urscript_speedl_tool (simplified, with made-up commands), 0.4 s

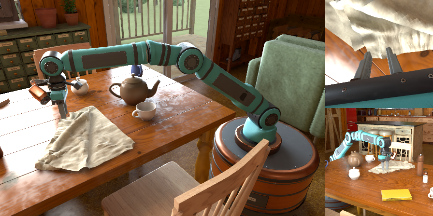R -421 533 889, 0 100 0, 20 0 -98, 32. Camera 1331, 0 49 87, 100 0 0

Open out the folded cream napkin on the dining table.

speedl(in_tool([0.000, -0.003, 0.042, 0.00, 0.01, 0.04]), a=5)
rq_move(181)
